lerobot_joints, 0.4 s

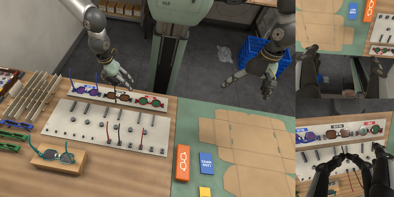R joints 103 54 -111 118 -71 9 65, 439 -228 176, -8 15 -99, 3 99 15, 0, tips 0 -7 144, 23 78 145, 0 8 146, -23 82 143. L joints 137 46 -131 113 -75 27 -121, 486 290 327, 0 0 -100, 0 -100 0, 126, tips 0 76 145, 23 -74 147, 0 -74 147, -23 -74 147. Torso joints 781. Base. Camera 991 -34 815, -61 -4 -79, -16 98 8
{"right_j1.pos": 102.8, "right_j2.pos": 53.9, "right_j3.pos": -111.4, "right_j4.pos": 118.3, "right_j5.pos": -70.9, "right_j6.pos": 9.3, "right_j7.pos": 65.1, "right_grip.pos": 0, "right_thumb_x.pos": 0.0, "right_thumb_y.pos": -6.6, "right_thumb_z.pos": 143.9, "right_index_x.pos": 23.0, "right_index_y.pos": 77.9, "right_index_z.pos": 145.3, "right_middle_x.pos": 0.0, "right_middle_y.pos": 8.1, "right_middle_z.pos": 145.8, "right_ring_x.pos": -23.0, "right_ring_y.pos": 81.8, "right_ring_z.pos": 143.4, "left_j1.pos": 137.4, "left_j2.pos": 46.4, "left_j3.pos": -131.0, "left_j4.pos": 112.9, "left_j5.pos": -74.6, "left_j6.pos": 26.8, "left_j7.pos": -121.3, "left_grip.pos": 100, "left_thumb_x.pos": 0.0, "left_thumb_y.pos": 75.7, "left_thumb_z.pos": 144.9, "left_index_x.pos": 23.0, "left_index_y.pos": -74.0, "left_index_z.pos": 146.6, "left_middle_x.pos": 0.0, "left_middle_y.pos": -74.0, "left_middle_z.pos": 146.6, "left_ring_x.pos": -23.0, "left_ring_y.pos": -74.0, "left_ring_z.pos": 146.6, "t1.pos": 781.1, "forward.pos": 0.0, "left.pos": 0.0, "turn_left.pos": 0.0}

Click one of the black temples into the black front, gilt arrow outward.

{"right_j1.pos": 105.5, "right_j2.pos": 67.7, "right_j3.pos": -114.4, "right_j4.pos": 125.1, "right_j5.pos": -73.9, "right_j6.pos": 7.7, "right_j7.pos": 57.7, "right_grip.pos": 0, "right_thumb_x.pos": 0.0, "right_thumb_y.pos": 18.3, "right_thumb_z.pos": 128.2, "right_index_x.pos": 23.0, "right_index_y.pos": 77.2, "right_index_z.pos": 145.6, "right_middle_x.pos": 0.0, "right_middle_y.pos": -30.1, "right_middle_z.pos": 118.2, "right_ring_x.pos": -23.0, "right_ring_y.pos": 78.9, "right_ring_z.pos": 144.9, "left_j1.pos": 137.2, "left_j2.pos": 46.3, "left_j3.pos": -131.1, "left_j4.pos": 112.8, "left_j5.pos": -74.5, "left_j6.pos": 26.7, "left_j7.pos": -121.4, "left_grip.pos": 100, "left_thumb_x.pos": 0.0, "left_thumb_y.pos": 75.7, "left_thumb_z.pos": 144.9, "left_index_x.pos": 23.0, "left_index_y.pos": -74.0, "left_index_z.pos": 146.6, "left_middle_x.pos": 0.0, "left_middle_y.pos": -74.0, "left_middle_z.pos": 146.6, "left_ring_x.pos": -23.0, "left_ring_y.pos": -74.0, "left_ring_z.pos": 146.6, "t1.pos": 781.9, "forward.pos": 0.0, "left.pos": 0.1, "turn_left.pos": 0.0}
